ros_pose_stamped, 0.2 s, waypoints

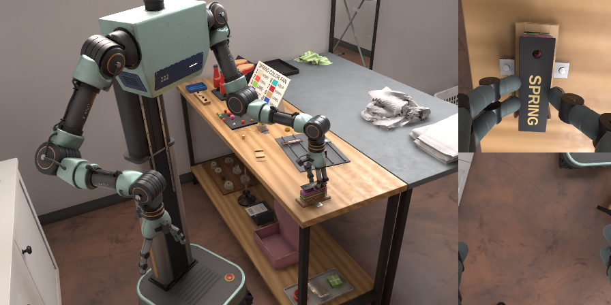R 347 -385 146, 0 0 -100, 0 100 0, 126, tips 0 -75 146, 12 74 147, -12 74 147. L 510 238 77, 0 0 -100, -87 49 0, 25, tips 0 21 145, 12 -21 146, -12 -21 146. Base. Camera 1056 -906 976, -55 66 -51, 79 60 -7
right_pose: {position: {x: 0.3466, y: -0.3850, z: 0.1458}, orientation: {x: 0.000, y: -1.000, z: -0.001, w: 0.001}}
right_gripper: {position: 0.1261}
right_thumb: {thumb_x: 0.0000, thumb_y: -0.0749, thumb_z: 0.1456}
right_index: {index_x: 0.0115, index_y: 0.0737, index_z: 0.1467}
right_middle: {middle_x: -0.0115, middle_y: 0.0737, middle_z: 0.1467}
left_pose: {position: {x: 0.5105, y: 0.2377, z: 0.0765}, orientation: {x: -0.506, y: 0.862, z: 0.001, w: 0.001}}
left_gripper: {position: 0.0247}
left_thumb: {thumb_x: 0.0000, thumb_y: 0.0208, thumb_z: 0.1449}
left_index: {index_x: 0.0115, index_y: -0.0210, index_z: 0.1459}
left_middle: {middle_x: -0.0115, middle_y: -0.0210, middle_z: 0.1460}
base: {forward: 0.0000, left: 0.0000, turn_left: 0.000}

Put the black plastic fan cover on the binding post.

right_pose: {position: {x: 0.3469, y: -0.3851, z: 0.1457}, orientation: {x: 0.000, y: -1.000, z: 0.000, w: 0.001}}
right_index: {index_x: 0.0115, index_y: 0.0736, index_z: 0.1468}
right_middle: {middle_x: -0.0115, middle_y: 0.0736, middle_z: 0.1468}
left_pose: {position: {x: 0.5105, y: 0.2373, z: 0.0727}, orientation: {x: -0.506, y: 0.862, z: 0.001, w: 0.001}}
left_gripper: {position: 0.0098}
left_thumb: {thumb_x: 0.0000, thumb_y: 0.0059, thumb_z: 0.1397}
left_index: {index_x: 0.0115, index_y: -0.0093, index_z: 0.1421}
left_middle: {middle_x: -0.0115, middle_y: -0.0097, middle_z: 0.1425}
